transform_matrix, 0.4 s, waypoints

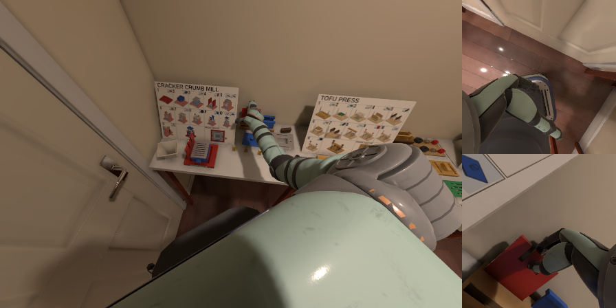R 595 -457 958, 40 -30 -87, 70 -50 50, 14, tips 13 26 105, 17 53 105, 3 53 106. L 160 205 618, 53 -68 -51, 27 -43 86, 81, tips 13 10 103, 18 -89 104, 3 -90 105. Base. Head -29 57. Camera 53 -34 1563, 47 -26 -84, -48 -88 0
right matrix: 0.585 0.704 0.403 0.595 0.811 -0.504 -0.297 -0.457 -0.006 0.501 -0.866 0.958; gripper: 0.014; thumb: 0.013 0.026 0.105; index: 0.017 0.053 0.105; middle: 0.003 0.053 0.106
left matrix: 0.803 0.268 0.533 0.160 0.594 -0.433 -0.677 0.205 0.049 0.860 -0.507 0.618; gripper: 0.081; thumb: 0.013 0.010 0.103; index: 0.018 -0.089 0.104; middle: 0.003 -0.090 0.105
base: 0.000 0.000 0.000
head: -0.499 0.999

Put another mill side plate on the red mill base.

right matrix: 0.585 0.704 0.403 0.595 0.811 -0.504 -0.297 -0.458 -0.006 0.500 -0.866 0.958; gripper: 0.000; thumb: 0.013 0.039 0.101; index: 0.018 0.045 0.103; middle: 0.003 0.047 0.104
